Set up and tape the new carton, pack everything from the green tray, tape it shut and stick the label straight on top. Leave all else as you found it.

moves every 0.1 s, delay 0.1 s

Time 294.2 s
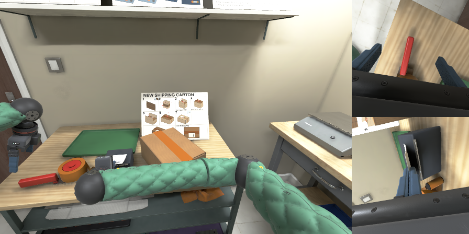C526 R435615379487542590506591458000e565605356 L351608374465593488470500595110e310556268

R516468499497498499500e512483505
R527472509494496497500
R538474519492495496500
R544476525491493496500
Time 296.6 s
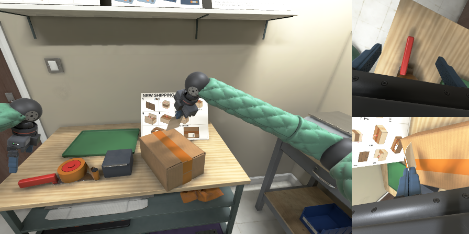C526 R502582417469582548544557431000e628580344 L350609374465593488470500595110e309556268

R501498499500499500500
hold
R501504499
R501514498
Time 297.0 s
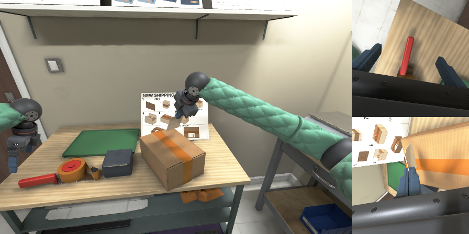C526 R502582417469582548545557431000e628580344 L350609374465593488470500595110e309556268

R501521497
R502521497
R504520495
R505518492
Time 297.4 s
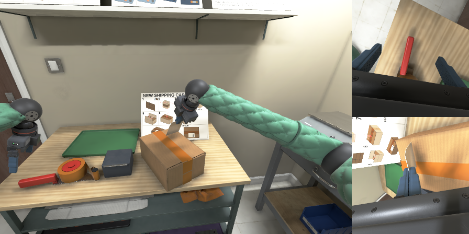C526 R502589417469582548545557431000e629584343 L350609374465593488470500595110e309556268

R506516490
R507515490
R507515490
R507516490
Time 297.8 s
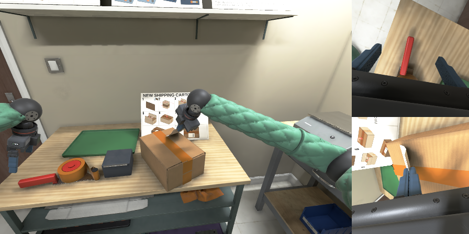C526 R504597413469582548545557431000e632588340 L350609374465593488470500595110e309556268

R507516490
R507515490
R506513490
R506512491
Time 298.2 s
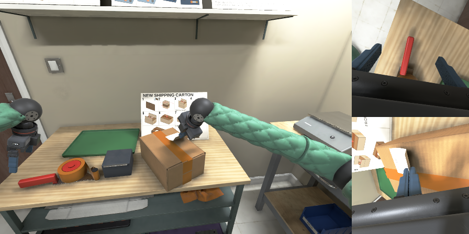C526 R506604410469582548545557431000e636592337 L350609374465593488470500595110e309556268

R505507494500500500526
hold
hold
hold
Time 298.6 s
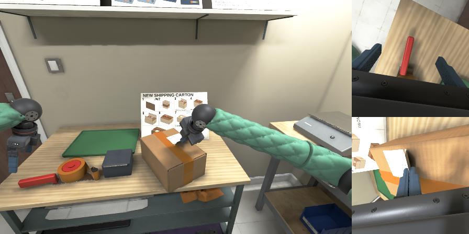C526 R508608408469582548545557431001e638594334 L350609374465593488470500595110e309556268

hold
hold
R504496494
R509493487
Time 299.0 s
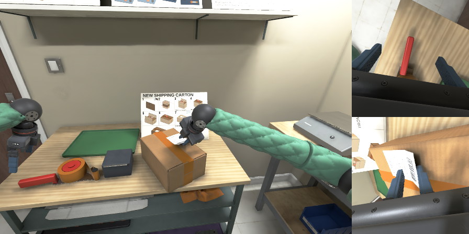C526 R508608408469582548545557431026e638594335 L350609374465593488470500595110e309556268

R513489481
R514488479
R511490483
R505495491
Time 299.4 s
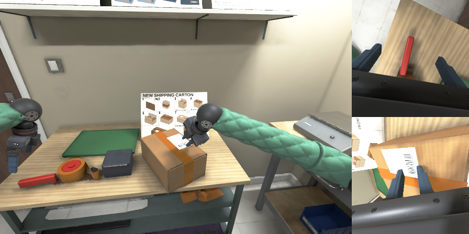C526 R512604401469582548545557431026e643593331 L350609374465593488470500595110e309556268

hold
hold
hold
R494500512492500495487
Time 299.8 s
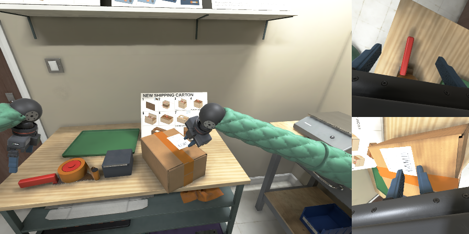C526 R513604399469582548545557431026e644592330 L350609374465593488470500595110e309556268

R486501524485500490500
R479500531481500487500
R480501530480500487500
R482502527481500487500
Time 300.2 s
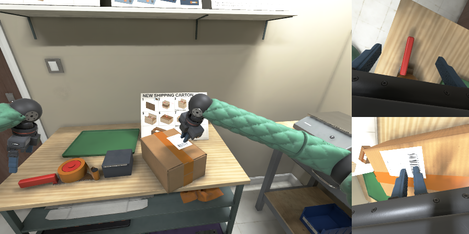C526 R508605408479592533550539423013e631587341 L349609374465593488470500595110e309556268

R485506524483500488500
R488511520485500490500
R489516518487500492500e456494518
R494516510492500495500
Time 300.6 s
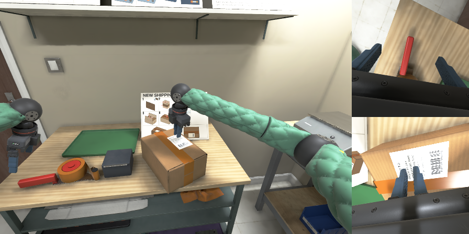C526 R501608418495600507555508417013e611581353 L350609373465593488470500595110e310556268

R498512503
R501506499
R502503498501500500500
R502499497
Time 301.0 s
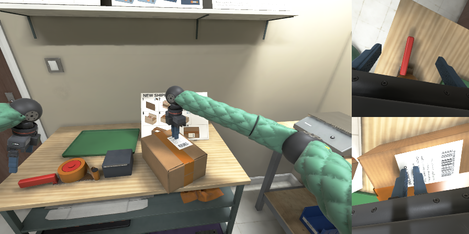C526 R499612422500600500555500416013e605581355 L350609373465593488470500595110e310556268

R503494494
R510493485e510496497
R516496476e519488495
R514502480e517489495
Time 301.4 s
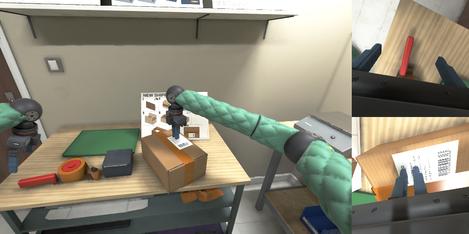C526 R501611418500600500555500416013e608579354 L350609373465593488470500595110e310556267

R507507489e505499498
R502506496
hold
R501499497
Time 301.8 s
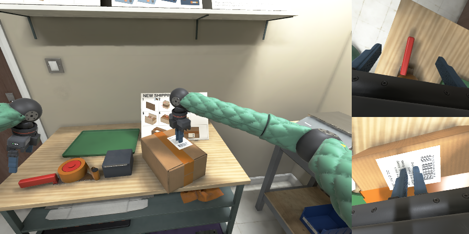C526 R504613414500600500555500416013e613576352 L350609374465593489470500595110e309556268

R504494494
R510493484
R516496476
R514503480
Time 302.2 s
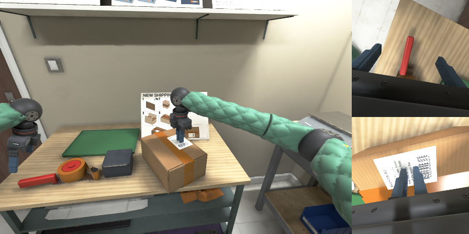C526 R506611411500600500555500416013e616576351 L350609373465593488470500595110e310556268

R507507490
R502507496
R501502498
R501488497
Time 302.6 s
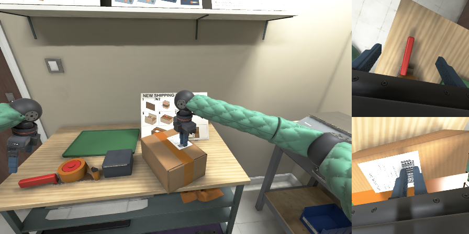C526 R509612406500600500555500416013e620578349 L350609374465593488470500595110e309556268

R502474496
R502475497
hold
hold
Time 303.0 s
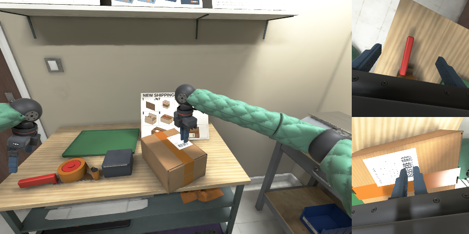C526 R510606405500600500555500416013e621575349 L350609373465593488470500595110e309556268

hold
hold
hold
R512483490500500500540e510481497
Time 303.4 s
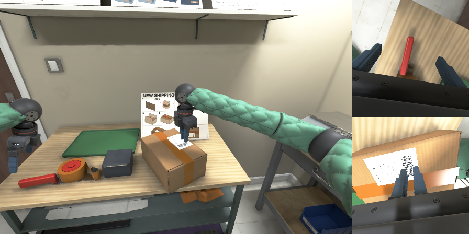C526 R510606405500600500555500416013e621575349 L350609374465593488470500595110e309556268

R522469481500500500540e521466492
R528461477501500500540e524472489
R527463477500500500540e523471486 Le502499507
R528464478499500500540e523467486
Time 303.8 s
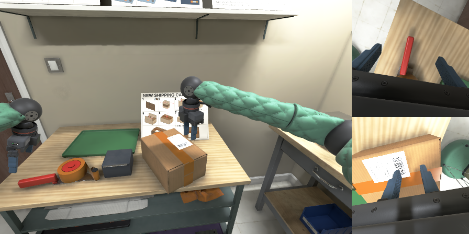C526 R517595399500600501555500416049e629564345 L350608373465593489470500595110e309556268

R528461479500500500540e522469485
R527464478500500500532e520479485
R525465480e520471483
R517476486e511474489
